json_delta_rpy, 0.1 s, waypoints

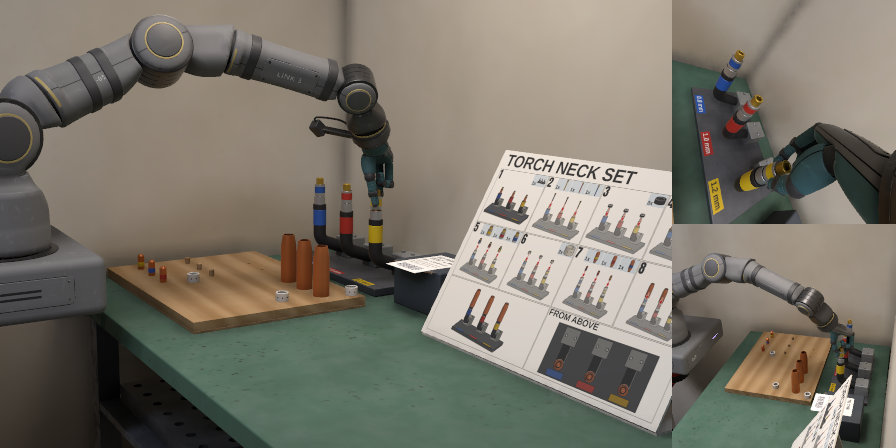R 682 5 161, -1 -3 -100, 86 50 -2, 6, tips 9 25 105, 17 50 106, 6 37 59. Base. Camera -169 -1265 396, 51 84 -18, 86 -52 1

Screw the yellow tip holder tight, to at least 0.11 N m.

{"arm": {"position": {"x": -0.2, "y": 0.0, "z": 0.8}, "grip": 0.01, "thumb": {"thumb_x": 6.4, "thumb_y": 6.3, "thumb_z": -1.9}, "index": {"index_x": -1.9, "index_y": -5.8, "index_z": -2.5}, "middle": {"middle_x": 0.0, "middle_y": 0.0, "middle_z": -0.7}}}
